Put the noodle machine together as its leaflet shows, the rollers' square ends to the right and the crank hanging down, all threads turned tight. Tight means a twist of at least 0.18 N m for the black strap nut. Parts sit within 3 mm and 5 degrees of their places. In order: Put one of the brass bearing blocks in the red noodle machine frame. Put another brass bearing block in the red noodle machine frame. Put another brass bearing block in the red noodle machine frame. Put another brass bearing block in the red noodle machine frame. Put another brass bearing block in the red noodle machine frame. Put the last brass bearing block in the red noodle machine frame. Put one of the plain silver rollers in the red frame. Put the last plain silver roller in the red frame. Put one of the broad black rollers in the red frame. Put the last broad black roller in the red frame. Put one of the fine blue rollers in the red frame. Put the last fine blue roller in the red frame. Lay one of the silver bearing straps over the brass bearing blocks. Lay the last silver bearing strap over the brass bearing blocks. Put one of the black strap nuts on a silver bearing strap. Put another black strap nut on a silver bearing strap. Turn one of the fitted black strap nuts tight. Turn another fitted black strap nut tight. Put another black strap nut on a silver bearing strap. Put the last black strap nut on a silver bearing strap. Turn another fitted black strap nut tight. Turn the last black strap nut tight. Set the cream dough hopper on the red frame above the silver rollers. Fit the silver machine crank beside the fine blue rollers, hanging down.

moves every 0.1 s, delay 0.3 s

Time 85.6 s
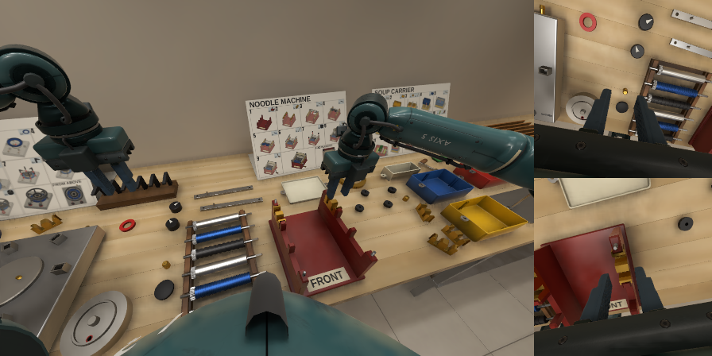C543 R547587330500600500597500524032e610542290 L422569315500600501596500527032e373518259 E500542

R545505494
R550506493
R552507492500501500500
R551507492
R551506492
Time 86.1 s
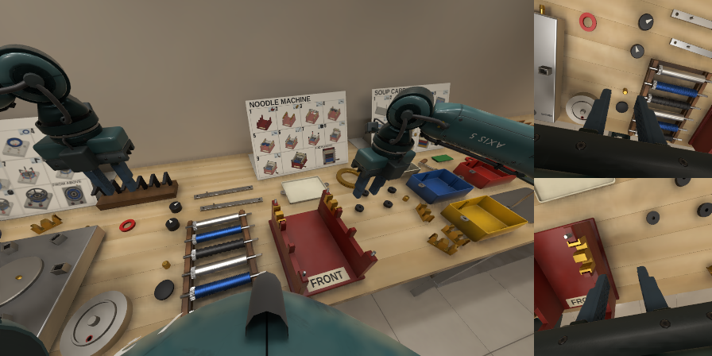C543 R566585327500600500597500524038e619541279 L422569315500600501596500527032e373518259 E500542

R552506493
R552506493
R552506493
R552506492
R552507492500501500500
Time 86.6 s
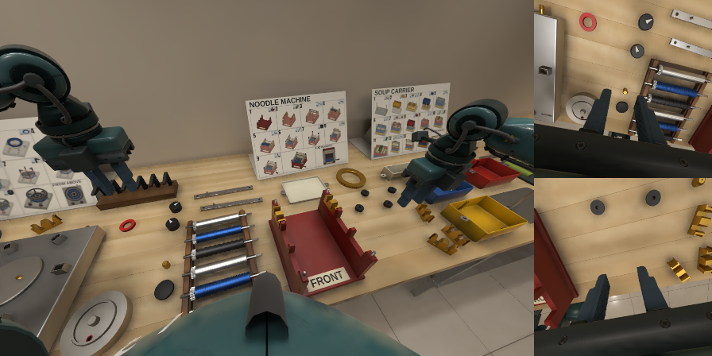C543 R597589323500600499597500523038e631542256 L422569315500600501596500527032e373518259 E500542

R551506493
R549506493
R546506493
R540508494
R531515496
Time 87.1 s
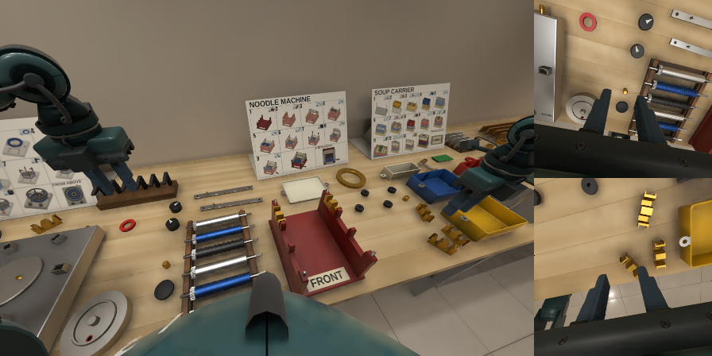C543 R623592319499600499597501523038e634541246 L422569315500600501596500527032e373518259 E500542

R520519498
R510517498
R503512499
hold
R500501501501500500500
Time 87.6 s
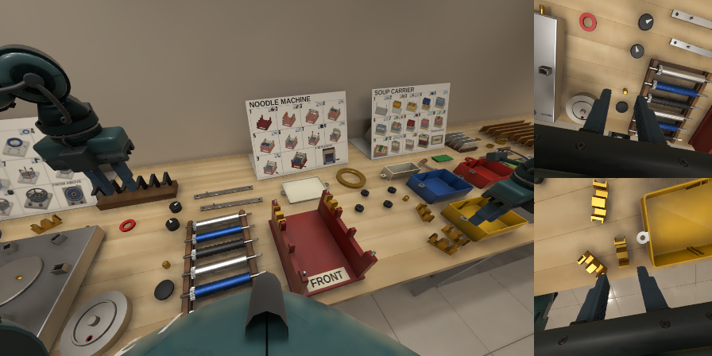C543 R640599316499600499597501523038e634541242 L422569315500600501596500527032e373518259 E500542

R500500501
hold
R499503500500501500489
R498509502500503500500
R497513504500504500500
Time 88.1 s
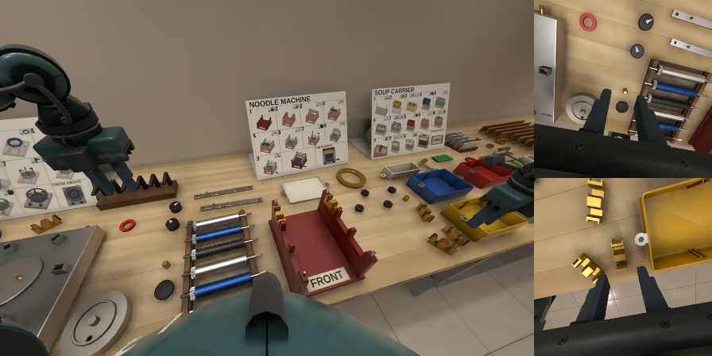C543 R640602316500600500597500523038e634541241 L422569315500600501596500527032e373518259 E500542

R497512504500504499500
R497509503500503499500
hold
R500503500
R500507500
